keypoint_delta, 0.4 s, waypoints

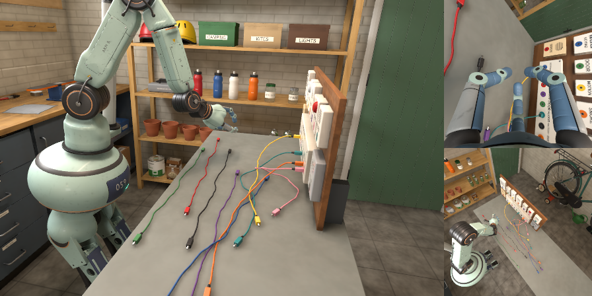R 50 343 1126, 64 49 59, 76 -52 -40, 26, tips 0 -20 147, 18 11 147, -18 11 147. Base. Camera 477, 1 36 93, 100 -3 0

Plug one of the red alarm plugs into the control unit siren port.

R496532609403522519409536558t500499500i500500500m500500500
